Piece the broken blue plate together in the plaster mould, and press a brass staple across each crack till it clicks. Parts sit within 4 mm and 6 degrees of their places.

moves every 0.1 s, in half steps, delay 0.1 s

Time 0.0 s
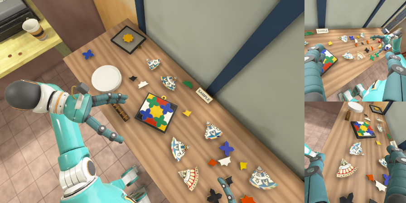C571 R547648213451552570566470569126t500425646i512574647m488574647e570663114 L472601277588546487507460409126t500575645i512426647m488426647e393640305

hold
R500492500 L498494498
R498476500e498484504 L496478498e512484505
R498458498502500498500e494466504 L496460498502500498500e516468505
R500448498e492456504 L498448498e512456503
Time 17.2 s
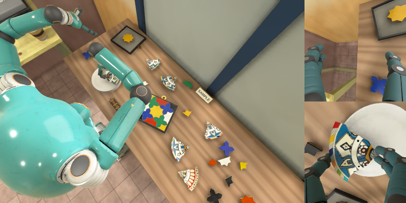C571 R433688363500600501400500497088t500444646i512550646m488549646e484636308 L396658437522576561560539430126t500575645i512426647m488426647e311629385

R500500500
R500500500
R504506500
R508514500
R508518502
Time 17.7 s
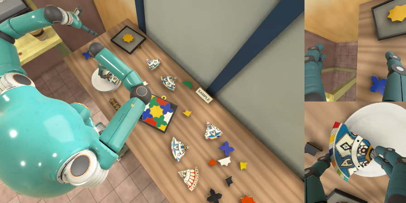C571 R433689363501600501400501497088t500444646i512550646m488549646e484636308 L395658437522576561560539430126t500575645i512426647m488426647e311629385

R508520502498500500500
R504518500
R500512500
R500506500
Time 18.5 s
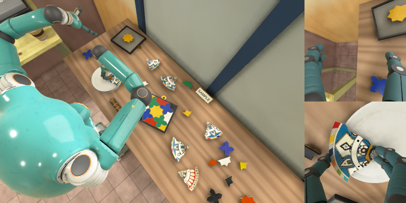C571 R434694363500600500400500497088t500444646i512550646m488549646e484639307 L395658437522576561560539430126t500575645i512426647m488426647e311629385

Rt500496500i500499500
Rt500497499m500505499
Rt500498500m500504499
R500502500i500499500m500502500
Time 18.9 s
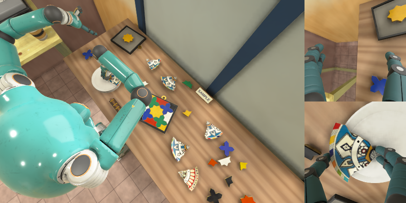C571 R434694363500600500400500497096t500440645i512550646m488555646e484639307 L395658437522576561560539430126t500575645i512426647m488426647e311629385

hold
Rt500499500
hold
Rt500499500
Rt500499500
hold
R500500500t500499500
R500490500
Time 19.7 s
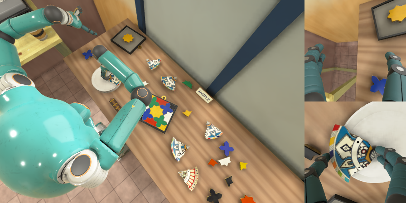C571 R434694363500600500400500497098t500438646i512550646m488556646e484639307 L395658437522576561560539430126t500575645i512426647m488426647e311629385

R500480500e502482502
R508478500500500498500
R522482501500500496500m500501500
R536490504500500494500
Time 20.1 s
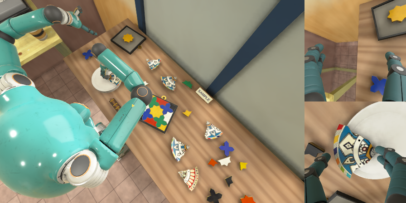C571 R437690363502600500400502497099t500437646i512550646m488556646e485635307 L395658437522576561560539430126t500575645i512426647m488426647e311629385

R544498506500500492500
R538506504500500494500t500499500
R524510503500500496500
R510510500
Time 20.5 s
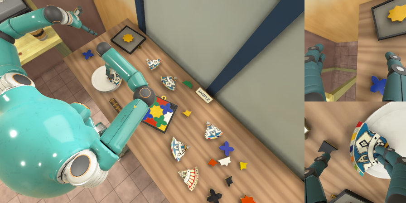C571 R445691364506600500400506497100t500436646i512550646m488557646e488635306 L396658437522576561560539430126t500575645i512426647m488426647e311629385

R504508500
R502506496500504500500
R502506494500508498500m500500501
R502506496m500499501
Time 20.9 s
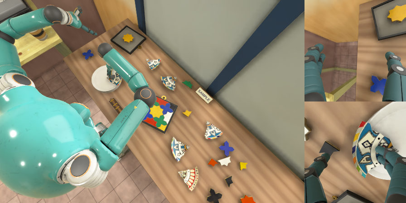C571 R445691364506600500400506499101t500436646i512550646m488558646e488635305 L395658437522576561560539430126t500575645i512426647m488426647e311629385

R502506498m500498501
R500502498
R500496498t500501500
Rm500499500
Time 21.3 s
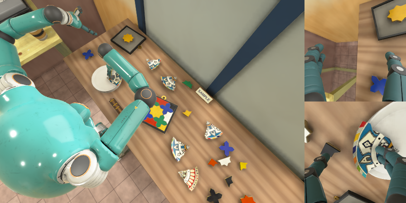C571 R445691363506600500400506501101t500436646i512550646m488558647e489635305 L395658437522576561560539430126t500575645i512426647m488426647e311629385

hold
hold
hold
R500486500t500502500i500510500m500503500
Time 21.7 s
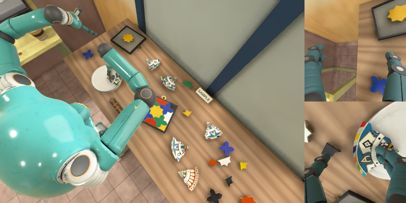C571 R445690363507600500400507501099t500437646i512549646m488557647e489635305 L395658437522576561560539430126t500575645i512426647m488426647e311629385

R504472498t500501500i500511500m500504500
R516462491504504498500
R531460479508508496500
R558468462514514493500
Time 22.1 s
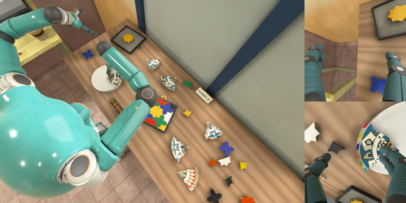C571 R448684362508600502400508503105t500438646i512559646m488560647e490632304 L395658437522576561560539430126t500575645i512426647m488426647e311629385

R578480449518520489500
R587484442522522489500
R585484442524522489500e572488415
R585484442524522491500
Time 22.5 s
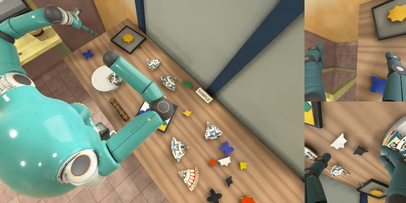C571 R465679351517597516403514519105t500438646i512560646m488561647e505630291 L396658437522576561560539430126t500575645i512426647m488426647e311629385

R586484444524522491500
R586484444524522491500
R586486444524520493500
R587488442522520497500
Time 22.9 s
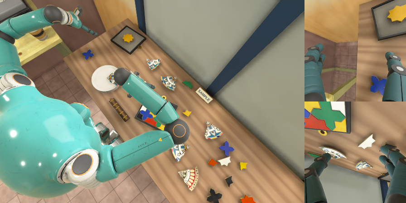C571 R484675339527591531409514538105t500438646i512560646m488561647e518628269 L396658437522576561560539430126t500575645i512426647m488426647e311629385

R587490442520520499500
R586494444518520501500
R588498446514520505500
R588500444510520508500e495468390
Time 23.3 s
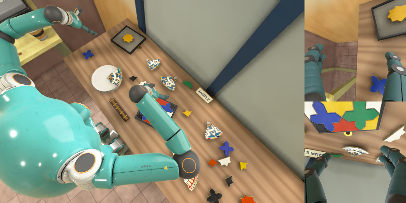C571 R507673325533585540417506555105t500438646i512560646m488561647e525625236 L396658437522576561560539430126t500575645i512426647m488426647e311629385

R588504444508520510500
R588508446503518512500
R588512446499520516500
R590514448495520520500
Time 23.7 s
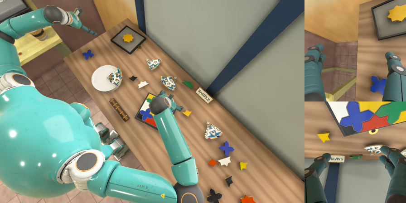C571 R524675314531587539424498565105t500438646i512560646m488561647e522620220 L395658437522576561560539430126t500575645i512426647m488426647e311629385

R590518448491520522500
R588520448487520521500
R588522448485522521500
R588524450483522521500
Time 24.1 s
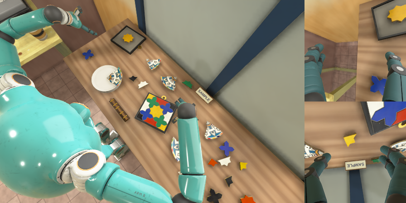C571 R544679301521594527437492577105t500438646i512560646m488561647e520616212 L395658437522576561560539430126t500575645i512426647m488426647e311629385

R586526448483522519500
R588524448483522519500
R588524450481522519500e512520541
R582522453481520515500e514518551
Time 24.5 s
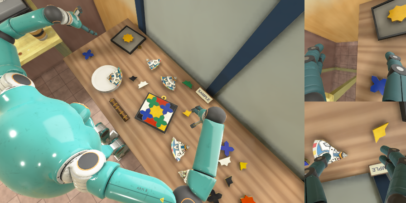C571 R563684289509599512452493587105t500438646i512560646m488561647e521620216 L395658437522576561560539430126t500575645i512426647m488426647e311629385

R574518457484518511500
R553514468488514509500
R533510479492510506500
R516504491
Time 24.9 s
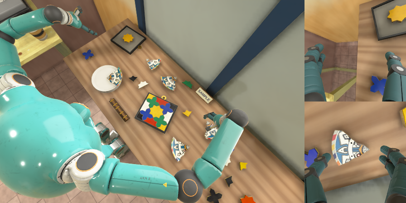C571 R576688281500600501463499593105t500438646i512560646m488561647e524624227 L396658437522576561560539430126t500575645i512426647m488426647e311629385

hold
hold
R502508496498502498500
R504518492498504498500
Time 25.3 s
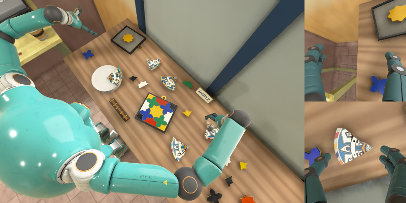C571 R578689280500600500464500593105t500438646i512560646m488561647e524625229 L395658437522576561560539430126t500575645i512426647m488426647e311629385

R504528494498504500500
R504532496
R502532498
R502528500
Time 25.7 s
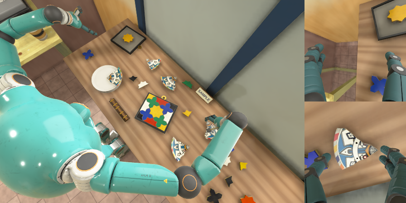C571 R578696279500600498466502594105t500438646i512560646m488561647e524628229 L396658437522576561560539430126t500575645i512426647m488426647e311629385

R500520500
R500514500
hold
hold
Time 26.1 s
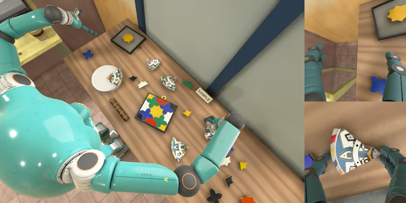C571 R579699279500600499466501594105t500438646i512560646m488561647e524630229 L395658437522576561560539430126t500575645i512426647m488426647e311629385

Rt500506500i500495500m500496500
Rt500514500i500487500m500488500
R500502500i500487500m500488500
Rt500508500i500488500m500488500
Rt500494500i500499500m500499500
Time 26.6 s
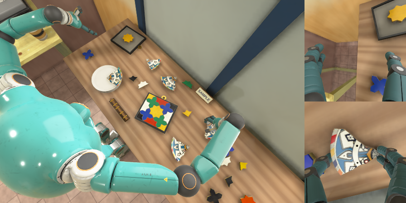C571 R578699279500600499466501594087t500448646i512552646m488553646e524630229 L395658437522576561560539430126t500575645i512426647m488426647e311629385

Rt500497501i500497501m500498501
Rt500501501i500497501
Rt500505500i500493500m500493500
Rt500505500i500493500
Ri500493500
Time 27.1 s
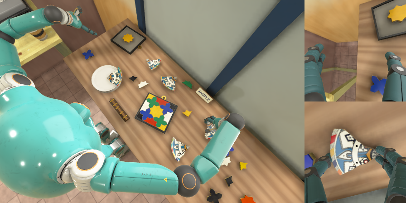C571 R578699279500600499466501594088t500446646i512550646m488551646e524630229 L395658437522576561560539430126t500575645i512426647m488426647e311629385

Rt500505500i500493500
R500502498496500498500
R500498500486500495500
R498494504476500493500
R498488506472500491500
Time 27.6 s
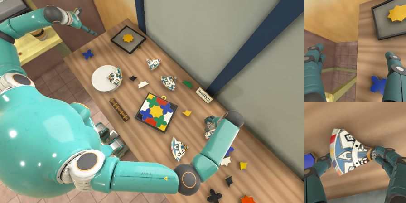C571 R578698279502600493466507594087t500446646i512549646m488551646e524629231 L395658437522576561560539430126t500575645i512426647m488426647e311629385

R498482504474500491500
R500460502492500496500
R496440502510498502500
R471444513514486509500
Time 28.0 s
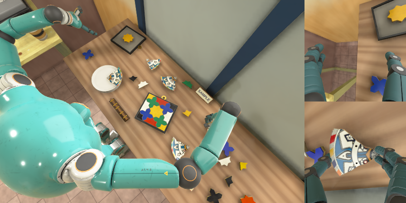C571 R578691280506598483467518593087t500445646i512549646m488550646e525628235 L396658437522576561560539430126t500575645i512426647m488426647e311629385

R445462532510474508500e497476474
R430482543504466508500e497480484
R424494549500464506500e500492500
R424498551500464506500
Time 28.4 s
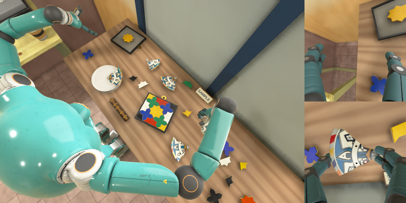C571 R566685287503599490447511584087t500445646i512549646m488550646e524622230 L395658437522576561560539430126t500575645i512426647m488426647e311629385

R422500551500464506500
R422500551498462506500
R422500551498462506500
R424498551500464506500
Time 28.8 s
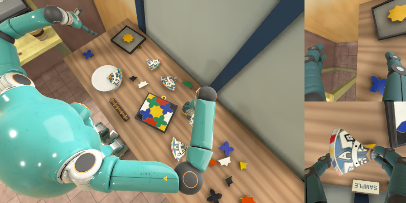C571 R546684300502599489423509563087t500445646i512549646m488550646e524624234 L395658437522576561560539430126t500575645i512426647m488426647e311629385

R424498551500464506500
R422500549500464506500
R422500549500464506500e500504542
R424498551500462506500e498502548
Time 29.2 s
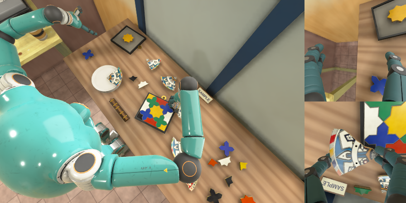C571 R531684310501599490409505542087t500445646i512549646m488550646e525625240 L396658437522576561560539430126t500575645i512426647m488426647e311629385

R422498551498462506500
R422498551500464506500
R422502549500464506500
R424498549500464506500
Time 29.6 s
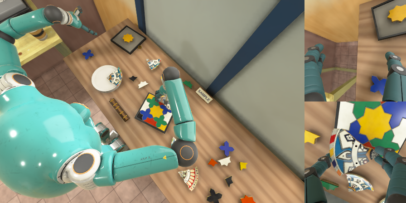C571 R511684322500599489401501511087t500445646i512549646m488550646e523628255 L396658437522576561560539430126t500575645i512426647m488426647e311629385

R424500551500462506500
R422500551500462506500
R422500551500464506500e477502565
R424498549500464504500
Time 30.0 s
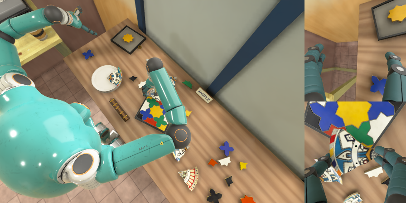C571 R494684333499599488402497482087t500445646i512549646m488550646e518629269 L396658437522576561560539430126t500575645i512426647m488426647e311629385

R424498549502464504500
R422500551502464506500
R422500551500464506500
R424498551500462506500
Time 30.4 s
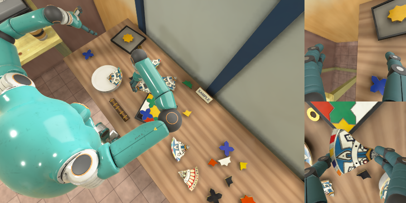C571 R479684343498599488409493459087t500445646i512549646m488550646e513630280 L396658437522576561560539430126t500575645i512426647m488426647e311629385

R424498549502462506500
R422498549502464506500
R422500551502464506500e441494560
R424500551502464506500
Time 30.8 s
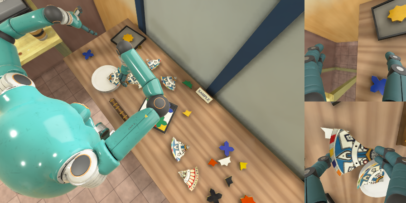C571 R461684354497599488425490435087t500445646i512549646m488550646e502631295 L396658437522576561560539430126t500575645i512426647m488426647e311629385

R424498551502464506500
R422500551502462504500
R422498551502462504500
R422498549502464506500
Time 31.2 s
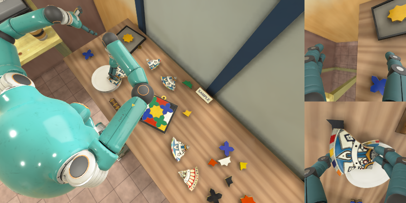C571 R442684367497599487451487414087t500445646i512549646m488550646e482630310 L396658437522576561560539430126t500575645i512426647m488426647e311629385

R424500549504464506500
R428506547504466506500
R436514541502470504500
R461522526502482502500
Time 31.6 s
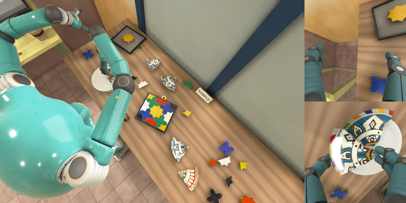C571 R428685376495599487472486405087t500445646i512549646m488550646e467629316 L395658437522576561560539430126t500575645i512426647m488426647e311629385

R488524509
R500516502
R502506500
R500500500
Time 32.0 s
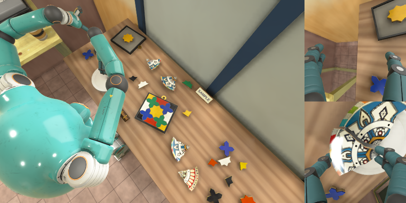C571 R424689378495599487477487404087t500445646i512549646m488550646e459630318 L396658437522576561560539430126t500575645i512426647m488426647e311629385

R500500500500500500500
hold
hold
R498506498500498496500
R496512498500498492500
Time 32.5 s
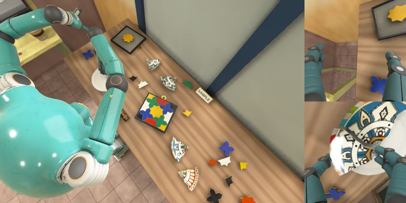C571 R424689378495599487477487404087t500445646i512549646m488550646e459631318 L396658437522576561560539430126t500575645i512426647m488426647e311629385

R496514498500500494500
R500514498
R500512496
R500506494
